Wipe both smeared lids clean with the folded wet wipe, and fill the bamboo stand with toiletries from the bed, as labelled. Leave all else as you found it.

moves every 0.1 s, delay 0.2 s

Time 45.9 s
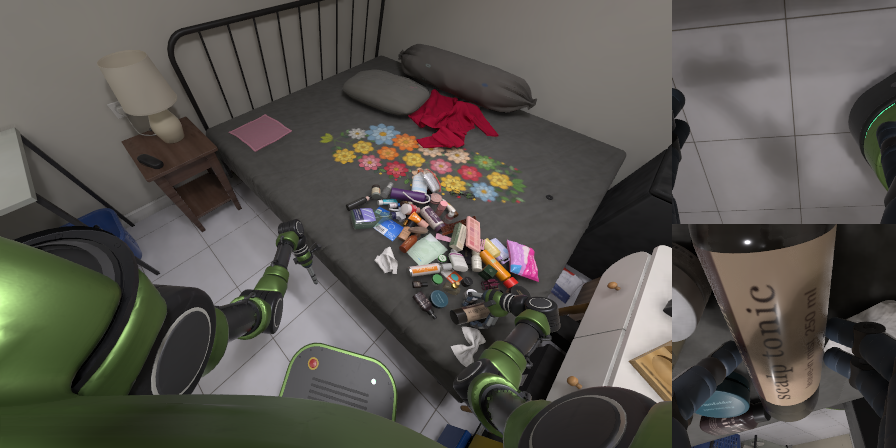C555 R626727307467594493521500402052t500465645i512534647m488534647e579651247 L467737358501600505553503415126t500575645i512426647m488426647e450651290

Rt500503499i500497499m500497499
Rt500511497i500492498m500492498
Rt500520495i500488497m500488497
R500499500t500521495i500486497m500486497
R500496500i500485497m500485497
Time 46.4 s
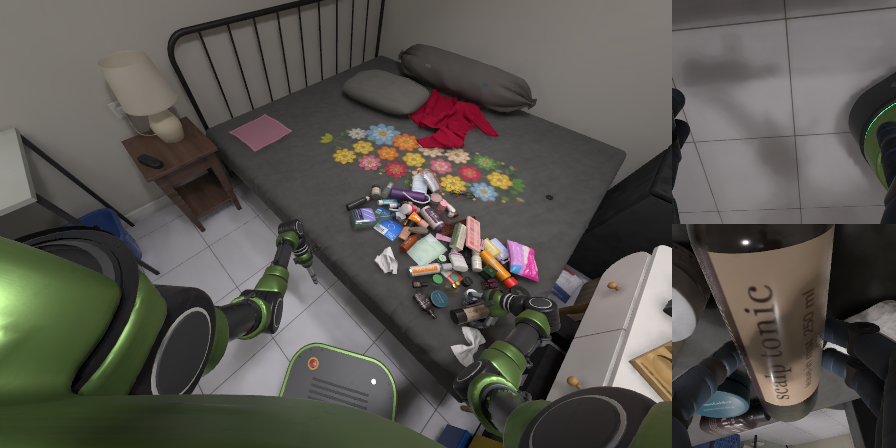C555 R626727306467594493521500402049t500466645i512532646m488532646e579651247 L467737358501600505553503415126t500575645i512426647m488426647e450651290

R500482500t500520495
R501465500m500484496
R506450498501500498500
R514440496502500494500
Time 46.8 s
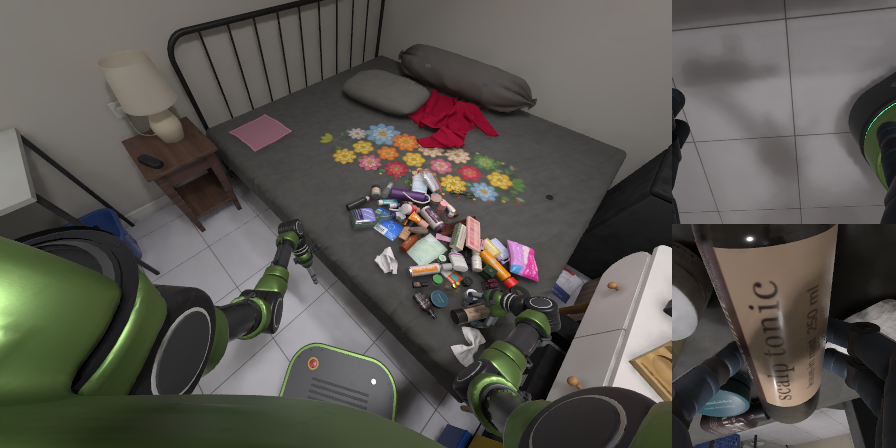C555 R626725307467594493521500402047t500467645i512532647m488532646e578652247 L467737358501600505553503415126t500575645i512426647m488426647e450651290

R526437491503500489500
R537436486504501484500
R545437483505502479500
R550439480506503476500
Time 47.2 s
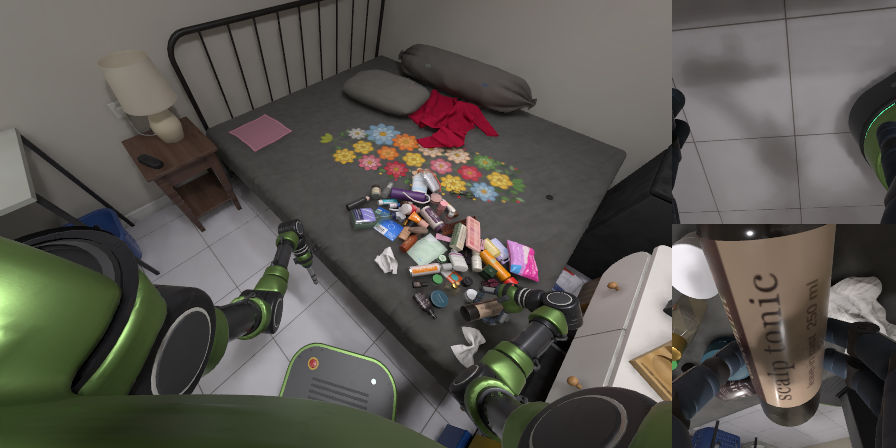C555 R631707305474596495521501402047t500467645i512532647m488532646e576652245 L467737358501600505553503415126t500575645i512426647m488426647e450651290

R552441478506503474500
R553443477505503474500
R553444476505504473500
R554445475505504473500
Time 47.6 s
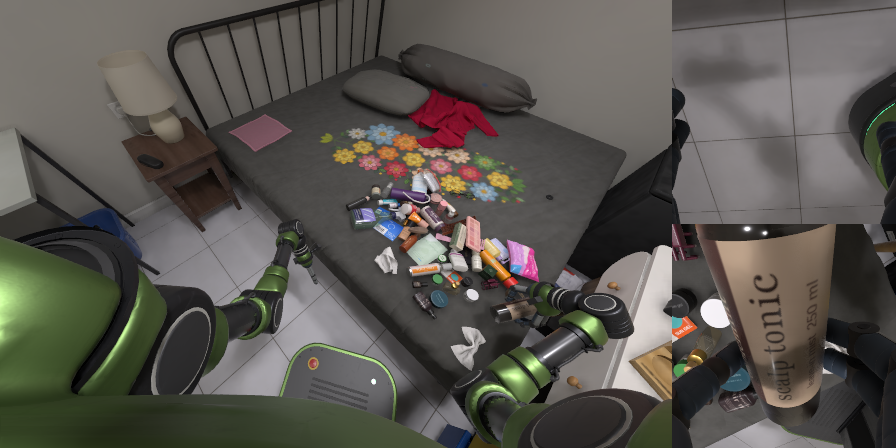C555 R648688299500600502518502402047t500467645i512532647m488532646e577652242 L467737358501600505553503415126t500575645i512426647m488426647e450651290

R554446474504504472500
R555446474504505472500
R555448473504505472500
R555449472504505472500
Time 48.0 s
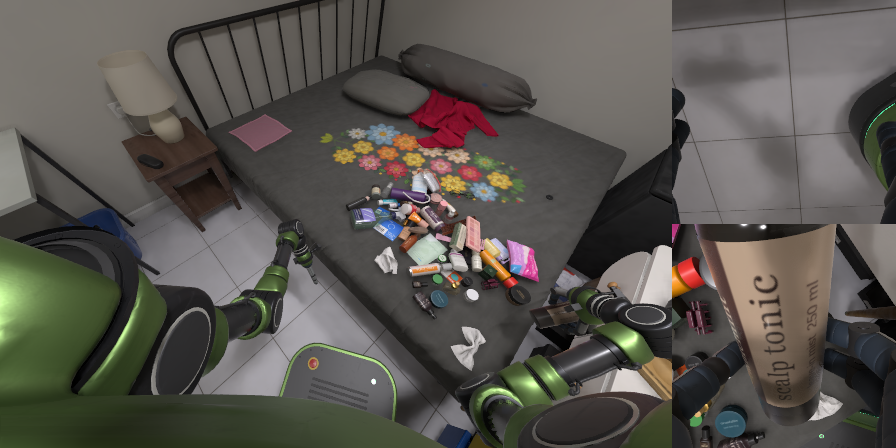C555 R667670291529595506515502401047t500467645i512532647m488532646e579652241 L467737358501600505553503415126t500575645i512426647m488426647e450651290

R556450471503505472500
R556450470502506472500
R557452469502506471500
R557455469502506470500
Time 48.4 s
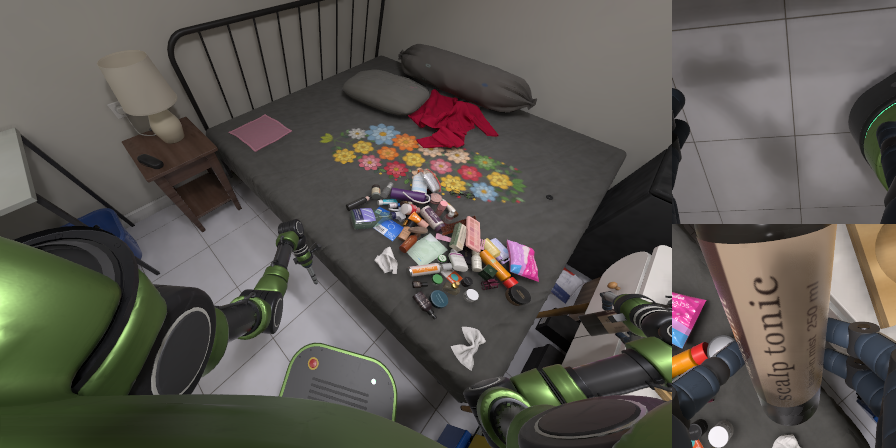C555 R686654283557582508510503401047t500467645i512532647m488532646e584651239 L467737358501600505553503415126t500575645i512426647m488426647e450651290

R559458467501507469500
R559464466500507469500
R557477466499508471500
R551492469498508474500
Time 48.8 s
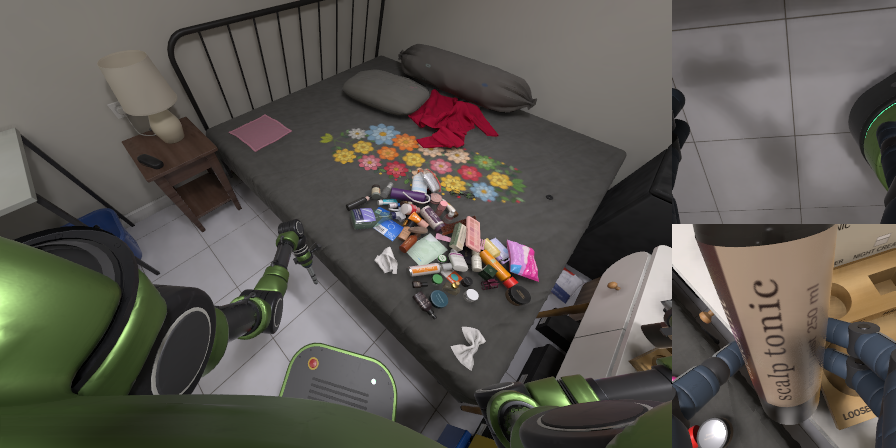C555 R705640273581559504504502400047t500467645i512532647m488532646e588650238 L467737358501600505553503415126t500575645i512426647m488426647e450651290

R535510478498506482500
R518522487
R505521495
hold
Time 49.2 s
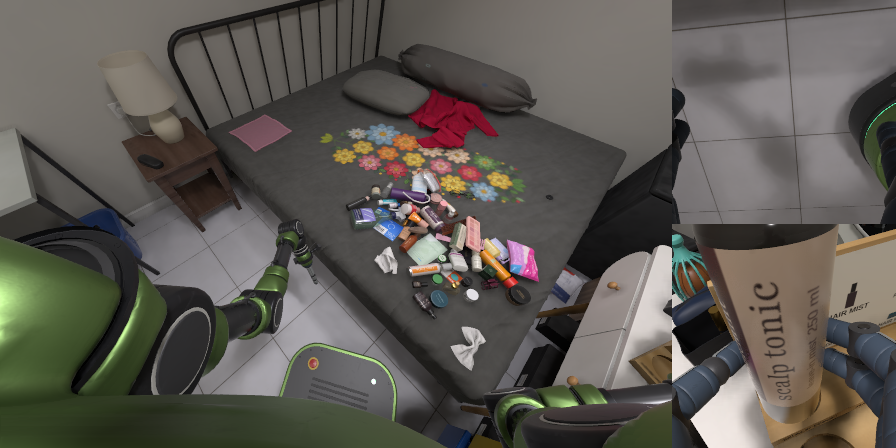C555 R721637263593536496496500400047t500467645i512532647m488532646e589649236 L467737358501600505553503415126t500575645i512426647m488426647e450651290

hold
R499500499
hold
hold
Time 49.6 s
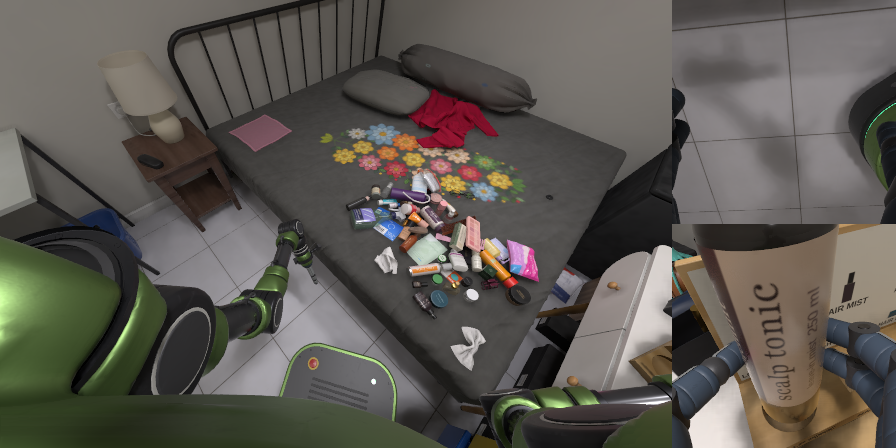C555 R722642263594534496495500400047t500467645i512532647m488532646e587650236 L467737358501600505553503415126t500575645i512426647m488426647e450651290

hold
hold
R498496499
hold
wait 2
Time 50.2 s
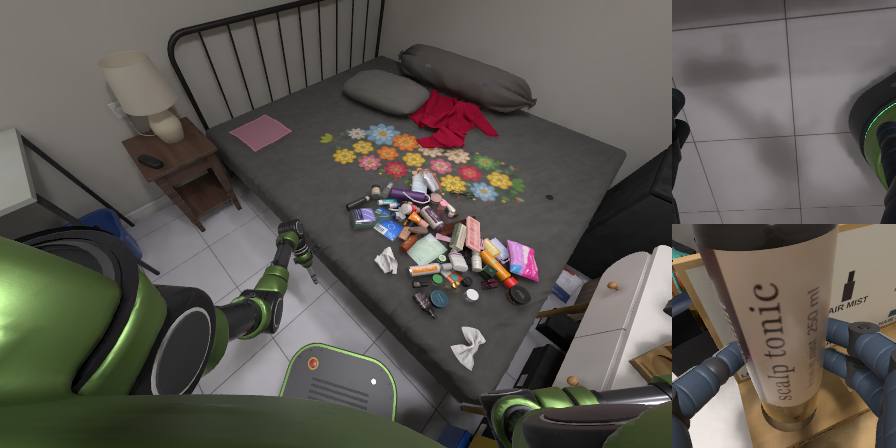C555 R722642263594534496496500400047t500467645i512532647m488532646e588650236 L467737358501600505553503415126t500575645i512426647m488426647e450651290

hold
R499506501500500498500
R499514502500500497500
R499520502
R498521501501500498500t500519496i500484496
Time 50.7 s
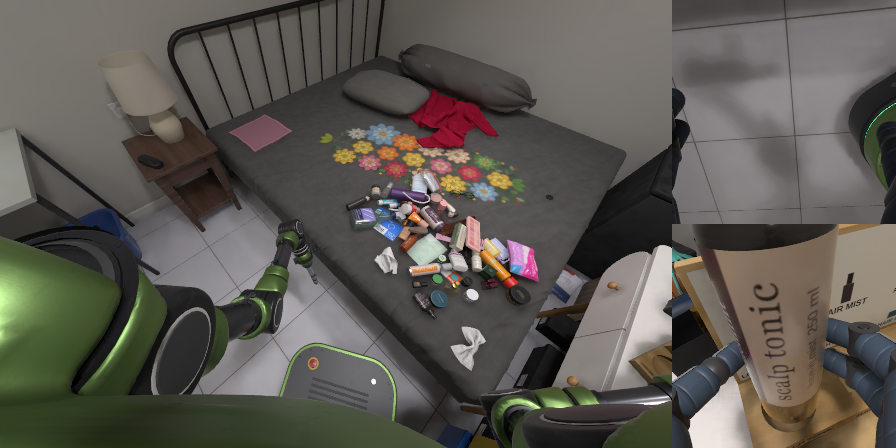C555 R722643263594534496495500400047t500467645i512532647m488532646e587650236 L467737358501600505553503415126t500575645i512426647m488426647e450651290

R498523500
R498523500
R499517499
hold
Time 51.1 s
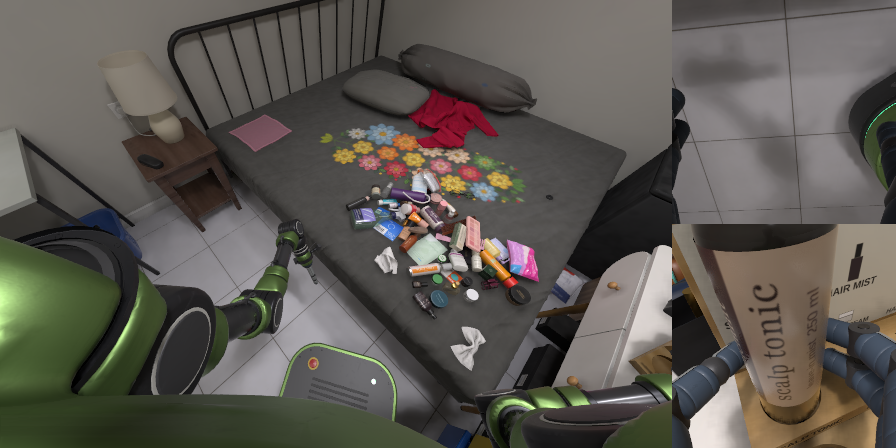C555 R722650263595532496495500400047t500467645i512532646m488532646e584651236 L467737358501600505553503415126t500575645i512426647m488426647e450651290

hold
hold
hold
R498498500t500515497i500488497m500488498
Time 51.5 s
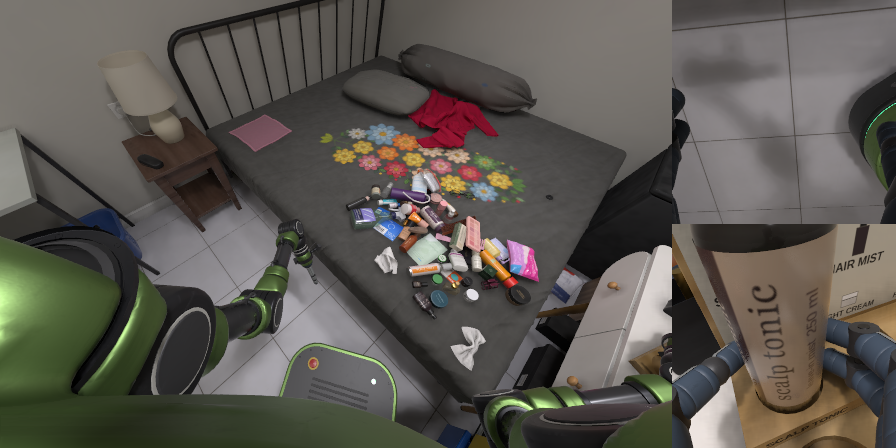C555 R722654263595532496495500400047t500467645i512532646m488532646e584651236 L467737358501600505553503415126t500575645i512426647m488426647e450651290

R497497500t500505499i500496499m500496499
R496497500t500499500i500501500m500501500
R493495500t500498500i500502500m500502500
R482488500t500497500i500503500m500503500
R468481502t500496500i500504500m500504500
R456480508499497502500t500488500i500512500m500512500
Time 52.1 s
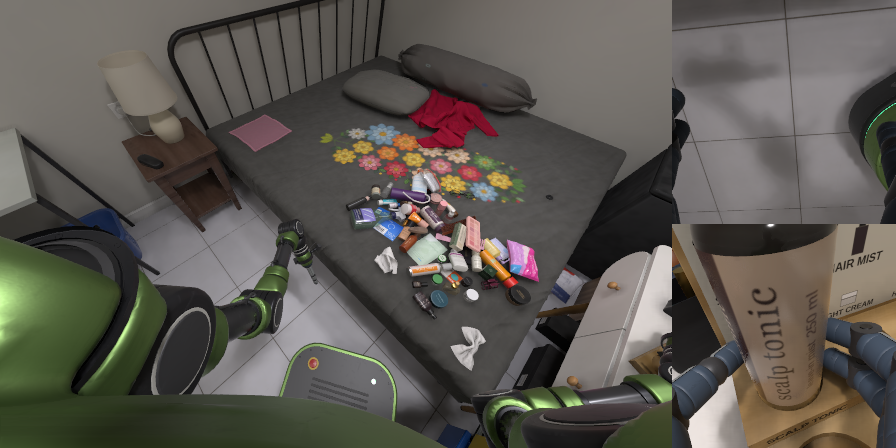C555 R721653263595532496495500400052t500465645i512534647m488534647e582651236 L467737358501600505553503415126t500575645i512426647m488426647e450651290

R450484518498492504500t500485500i500515500m500515500
R449498532495486509500
R451513545493481513500
R455527554492477516500t500498500
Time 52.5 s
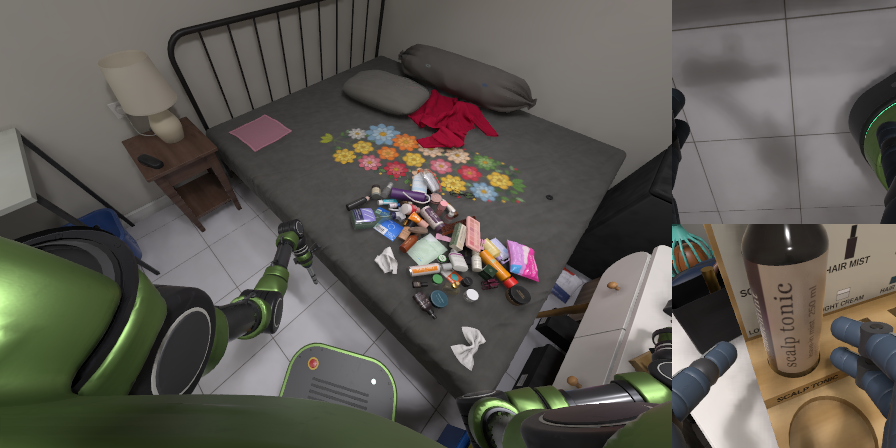C555 R708648267594534500500499400075t500453645i512545647m488545647e573654235 L467737358501600505553503415126t500575645i512426647m488426647e450651290

R460537557491475517500
R464545556491475518500
R468551554492475518500
R472558549492475518500
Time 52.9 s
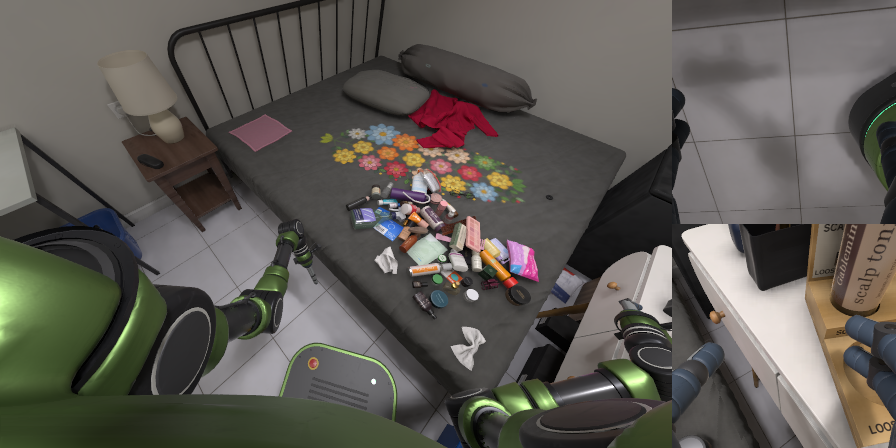C555 R694657285585550518525492404083t500449645i512549647m488550647e572654236 L467737358501600505553503415126t500575645i512426647m488426647e450651290

R475562545493476517500
R478566541493476517500
R480568539494477516500
R481569536494477516500
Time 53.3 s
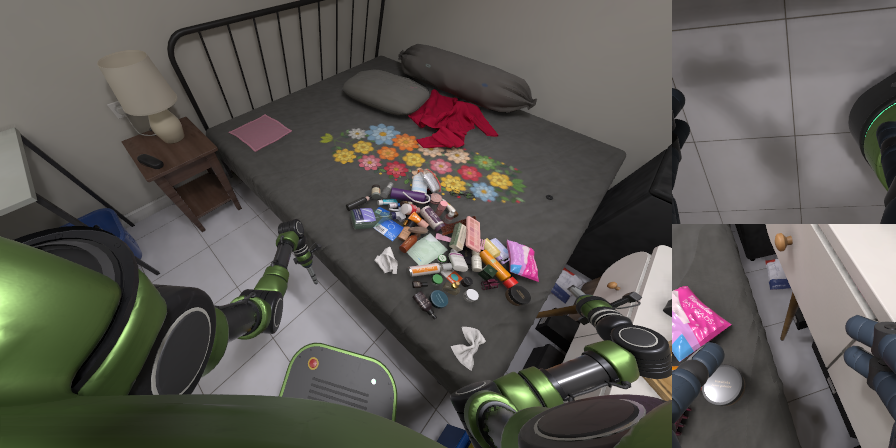C555 R684676301566567533552491415083t500449645i512550647m488550647e578653240 L467737358501600505553503415126t500575645i512426647m488426647e450651290

R481567532494479515500
R483558527495482513500
R486545520496485510500
R491528512497490506500
